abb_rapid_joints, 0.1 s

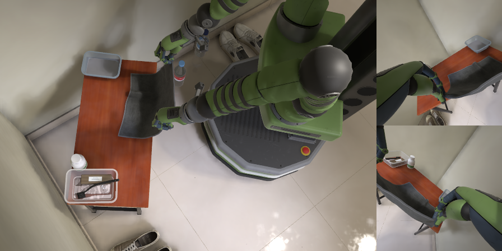R joints -68 49 -37 119 46 -2 -24, 511 92 722, -3 -1 -100, 95 32 -3, 0, tips 13 41 145, 24 51 143, 6 56 143. L joints -10 13 -28 141 25 -15 -39, 475 345 723, -3 0 -100, -99 -16 3, 1, tips 14 -34 146, 22 -52 143, 6 -49 144. Torso joints 284. Camera 477 774 1915, -5 -35 -94, -98 -17 12
T_ROB_R: MoveAbsJ [-67.9,48.6,-36.9,119.1,45.6,-1.6,-24.2], vmax, fine, tool0;
T_ROB_R: g_MoveTo 0.0;
T_ROB_R: Set_thumb [13.1,40.8,144.8];
T_ROB_R: Set_index [23.8,51.3,143.3];
T_ROB_R: Set_middle [5.7,56.3,142.9];
T_ROB_L: MoveAbsJ [-10.1,12.9,-27.7,140.8,25.3,-14.5,-39.3], vmax, fine, tool0;
T_ROB_L: g_MoveTo 0.9;
T_ROB_L: Set_thumb [14.5,-34.5,145.9];
T_ROB_L: Set_index [22.2,-51.8,142.8];
T_ROB_L: Set_middle [5.5,-49.1,143.8];
Set_torso [284.1];

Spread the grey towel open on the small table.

T_ROB_R: MoveAbsJ [-77.1,49.3,-46.3,118.2,47.1,6.5,-22.1], vmax, fine, tool0;
T_ROB_R: Set_thumb [16.0,59.1,141.8];
T_ROB_R: Set_index [21.2,40.6,138.7];
T_ROB_R: Set_middle [5.7,51.2,141.0];
T_ROB_L: MoveAbsJ [-23.6,7.4,-41.1,140.1,51.8,-9.7,-66.0], vmax, fine, tool0;
T_ROB_L: g_MoveTo 0.0;
T_ROB_L: Set_thumb [16.5,-52.8,143.8];
T_ROB_L: Set_index [20.8,-43.1,139.2];
T_ROB_L: Set_middle [5.3,-41.7,140.5];
